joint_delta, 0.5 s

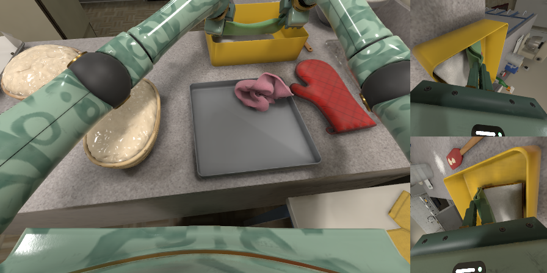R joints 80 20 -44 52 59 -78 -50, 781 -259 106, 67 1 -74, -74 -2 -67, 10. L joints 83 -8 -56 46 47 -68 -40, 747 -55 117, 73 -23 -64, 61 -19 77, 4. Torso joints 298. Base. Head 0 60. Camera 149 0 416, 50 0 -87, 0 -100 0

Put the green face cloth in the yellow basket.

R501497508490552414515496 L499486515490548430503498 B500500500
